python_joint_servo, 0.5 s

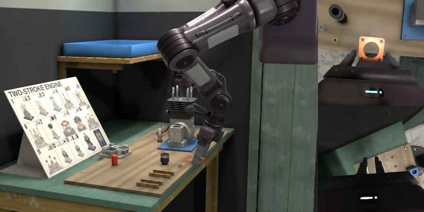R joints 100 40 -134 76 -69 6 -127, 515 -400 135, -9 -28 -95, -95 31 0, 22. L joints 64 30 -116 114 -55 -56 -15, 320 83 23, 34 0 -94, -1 -100 0, 87. Torso joints 809. Base. Camera -92 1596 475, 34 -92 -17, -94 -35 0
right.servo_j([1.747, 0.694, -2.339, 1.322, -1.207, 0.107, -2.211])
right.gripper.move(0.022)
left.servo_j([1.112, 0.519, -2.028, 1.987, -0.955, -0.975, -0.268])
left.gripper.move(0.087)
torso.move(0.809)
base.move(0.000, 0.000, 0.000)

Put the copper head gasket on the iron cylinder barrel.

left.servo_j([1.113, 0.521, -2.027, 1.987, -0.956, -0.971, -0.269])
left.gripper.move(0.080)
